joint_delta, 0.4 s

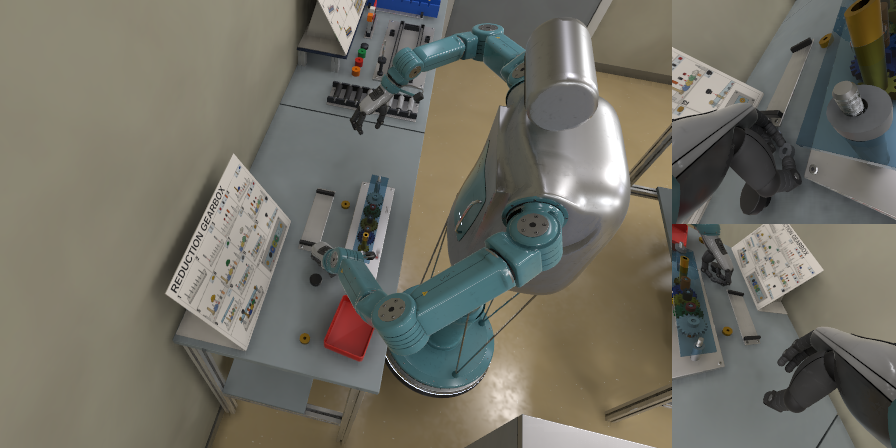R joints 47 69 -51 121 66 -57 13, 432 -258 179, 0 0 -100, 82 58 0, 43, tips 15 18 125, 21 76 126, 4 76 125. L joints 68 43 -105 94 39 -27 41, 467 153 -4, 0 0 -100, -77 64 0, 9, tips 17 -28 107, 18 -60 108, 6 -44 74. Torso joints 409. Base. Camera 341 798 1180, 9 -56 -82, -97 -23 5

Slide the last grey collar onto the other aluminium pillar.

R500500500500500500500501t500500500i500500500m500500500 L508505500512507492498491t501496498i501506497m500500495 B500500500
